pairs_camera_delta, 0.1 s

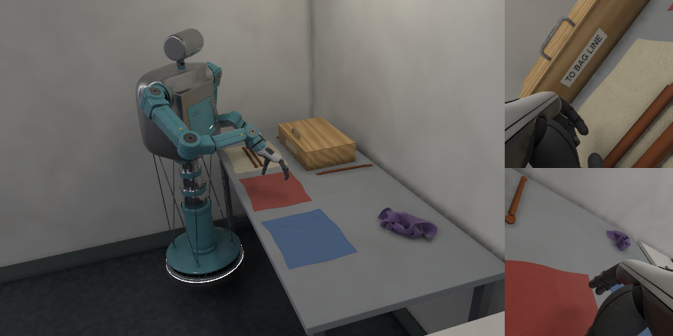R 102 29 1874, 8 89 44, 88 14 -45, 96, tips 15 -12 123, 21 106 124, 4 106 125. L 16 -109 2299, 4 82 57, -97 17 -17, 17, tips 17 -24 107, 17 -69 108, 6 -43 74. Base. Camera 963, -8 -89 -44

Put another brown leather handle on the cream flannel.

R: position x=+0 y=+0 z=+0 | L: position x=+24 y=-30 z=+14 rotation rx=-1.7 ry=+5.3 rz=+2.2 grip=-1 thumb thumb_x=+0 thumb_y=+0 thumb_z=+0 index index_x=+0 index_y=+1 index_z=+0 middle middle_x=+0 middle_y=+0 middle_z=-1
